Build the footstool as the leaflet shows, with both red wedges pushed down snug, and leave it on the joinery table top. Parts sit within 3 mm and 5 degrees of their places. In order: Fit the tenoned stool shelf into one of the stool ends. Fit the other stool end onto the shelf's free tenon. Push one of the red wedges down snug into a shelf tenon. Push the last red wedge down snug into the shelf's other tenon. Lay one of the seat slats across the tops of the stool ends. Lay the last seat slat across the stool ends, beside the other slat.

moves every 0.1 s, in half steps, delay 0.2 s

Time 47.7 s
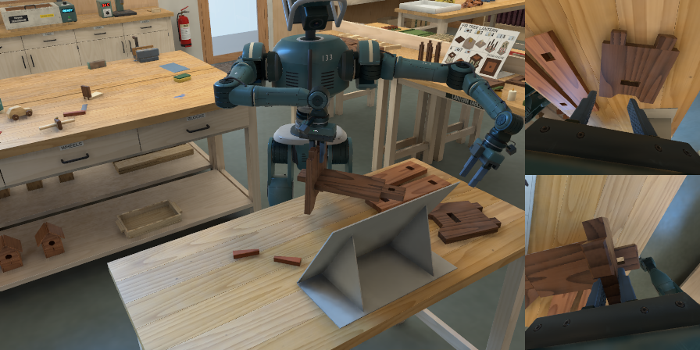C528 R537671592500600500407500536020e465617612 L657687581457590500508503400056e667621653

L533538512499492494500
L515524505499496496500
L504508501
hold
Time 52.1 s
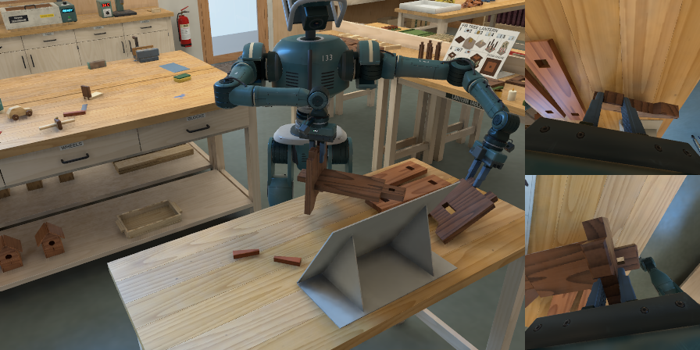C528 R537671592500600500407500536020e465617612 L659688582465593493520500402032e669619659

L419442483
L419450483
L432460485498500502500
L449464489
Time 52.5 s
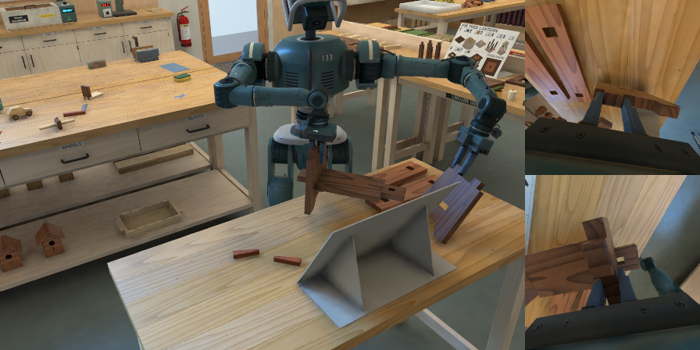C528 R537671592500600500407500536020e465617612 L644675579465593493521500402032e669618658

L475452495499500494500
Re494498499 L491440498501500485500e495482487
L498436500503500475500
L500440500506500468500
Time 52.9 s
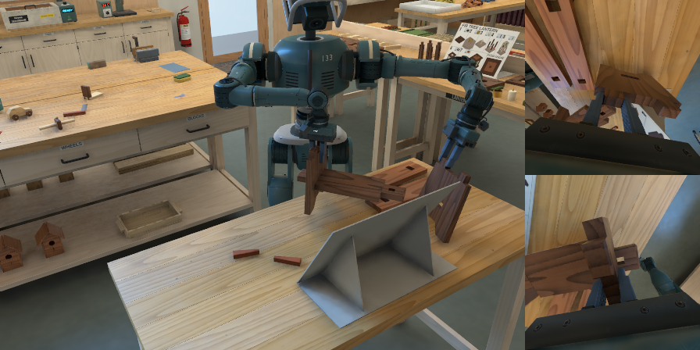C528 R537671592500600500407500536020e465617612 L634667577466594494521501402032e668617655

L502444500506500468500
L502452500503500473500
L500470502501500484500
hold
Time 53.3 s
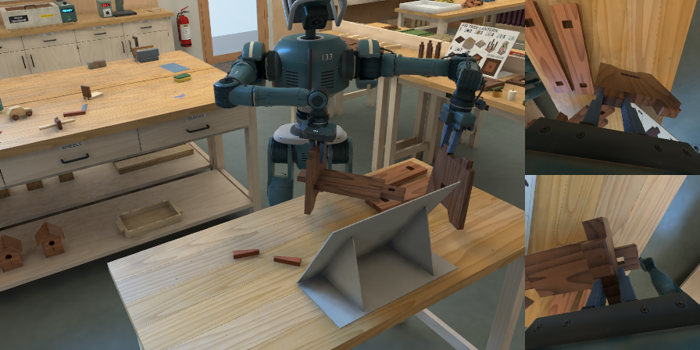C528 R537671592500600500407500536020e465617612 L634654577486599498521501402032e666613648

hold
hold
hold
L500496502498500498500
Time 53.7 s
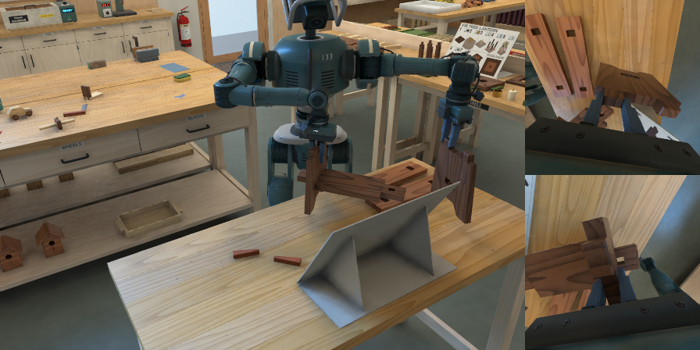C528 R537671592500600500407500536020e465617612 L634651577493600499521501402032e665612646

L500498502
L498498502
hold
hold
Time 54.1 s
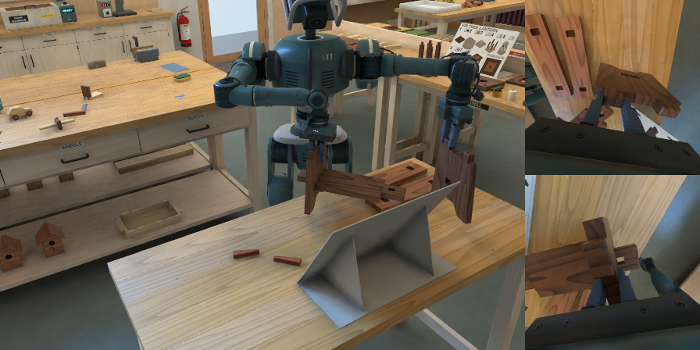C528 R537671592500600500407500536020e465617612 L634651577493600499521500402032e665612647

hold
B500499501
B501497503
B502494506
B503491509
B503488512
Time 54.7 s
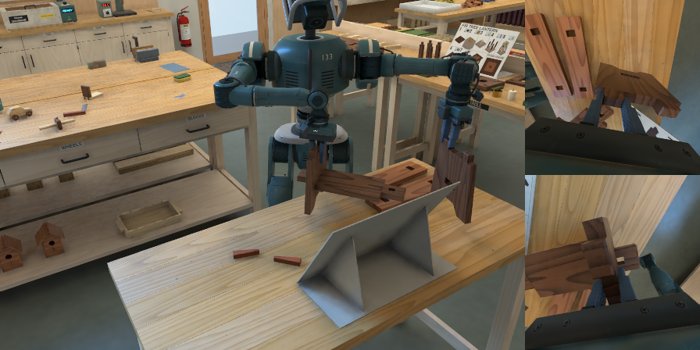C528 R537671592500600500407500536020e464617611 L634651577493600499521500402032e664612647

B504486516
B505483519
B506480522
B506477525
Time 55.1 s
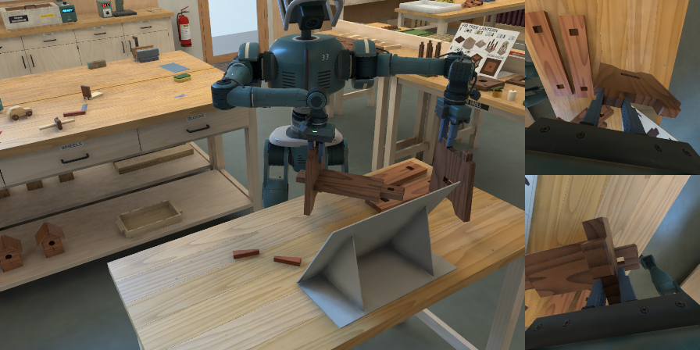C528 R536671591500600500406500533020e463617608 L633651580493600499524500403032e661612650

B507474527
B508472530
B509470532
B510468535
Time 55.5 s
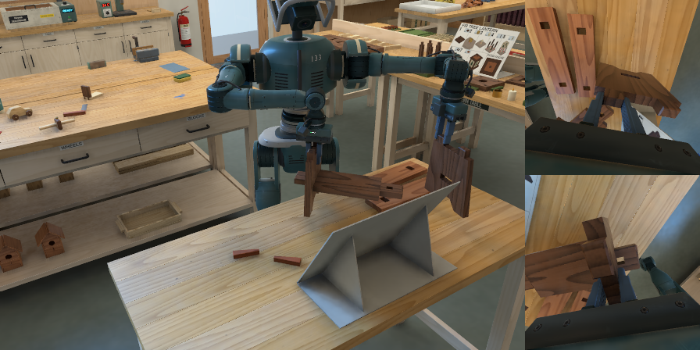C528 R534671590500600500403500526020e460617601 L632651585494600498531500405032e655612657

B511467536
B511465538
B511463540
B511462541
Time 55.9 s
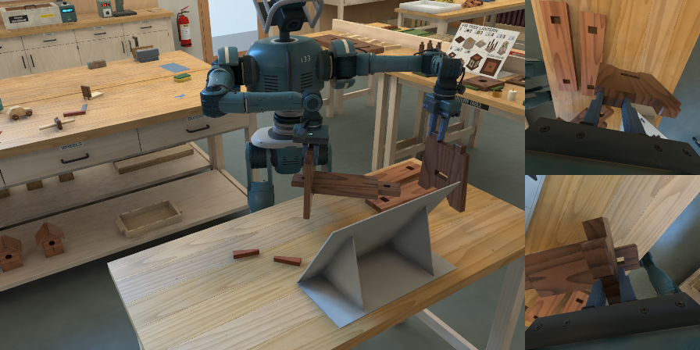C528 R531671587500600500401500516020e456617591 L629651591494600497540500409032e645612666

B512461542
B513460543
B513459544
B513459545
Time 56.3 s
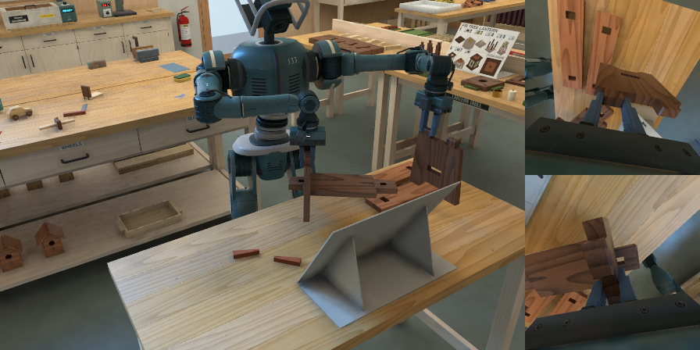C528 R528671582500600500400500503020e452617574 L624651600494600497552500415032e628612677

B513459545
B513459545
B513460544
B512460543
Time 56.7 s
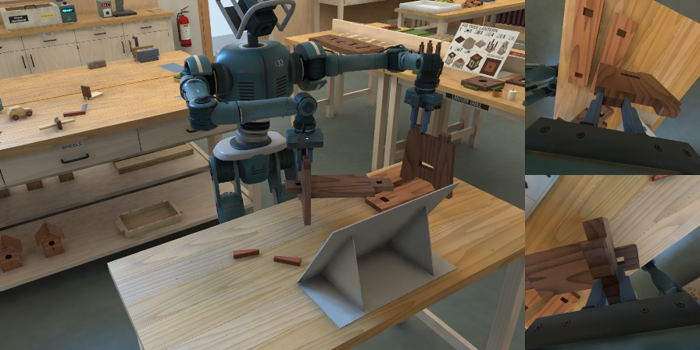C528 R525671577500600500401500490020e452617560 L618651608495600496563500422032e612612684

B512461542
B512461542
B512462541
B511464539
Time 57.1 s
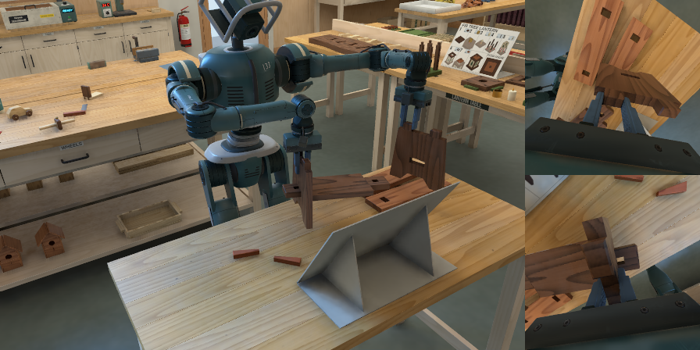C528 R523671573500600500402500479020e452617550 L613651613495600495571500430032e600612688

B510466537
B510468535
B509469534
B509471531
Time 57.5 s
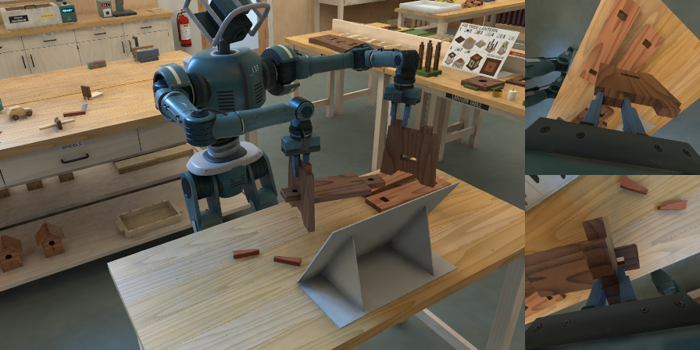C528 R522671568500600500406500467020e454617534 L605651619496600495579500439032e582612692

B508473529
B507476526
B506479523
B505482520
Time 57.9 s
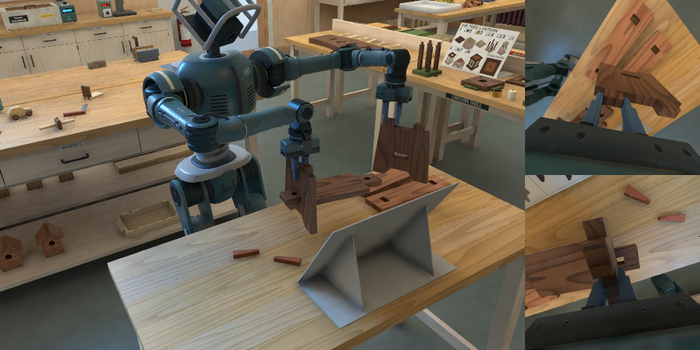C528 R521671564500600500409500459020e456617527 L600651622496600494584500446032e573612693

B505484517
B504487514
B503489511
B502493508
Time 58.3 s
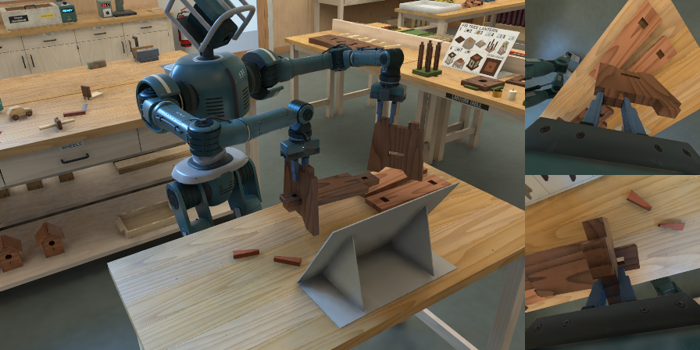C528 R521671562500600500411500453020e459617519 L596651625497600494587500451032e563612694

B501496505
hold
hold
hold
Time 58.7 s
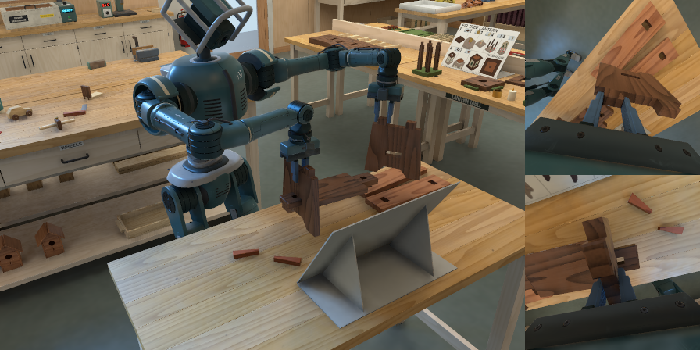C528 R521671561500600500412500452020e460617518 L595651626497600494588500453032e561612694

R485480497 L486484490500508498490
R468466494501502496500 L472472479500518498500
R445466490501504496500 L450476461498532498500
R426478488503506495500 L435492449498540500500
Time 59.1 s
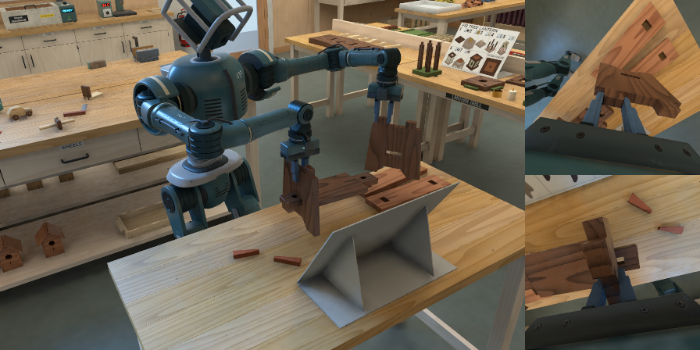C528 R520670561500600500412500452020e459616517 L594651625497600494588500452032e561612694

R418490485503506495500 L428510443498546500500
R418498485 L428518441498546500500
R420508487501504496500 L428528443498546500500
R424516488503506495500 L433534448498544500500
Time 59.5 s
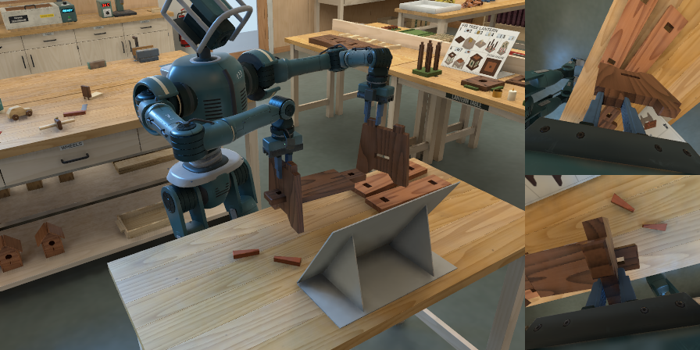C528 R507666558502600500411502455020e448615510 L582649616495600495571500430032e563612689

R437524490 L445542458498536498500e508504470
R456530492502502498500 L459544469498526498500
R484528501 L479538484498514500500
R507522507 L493530497
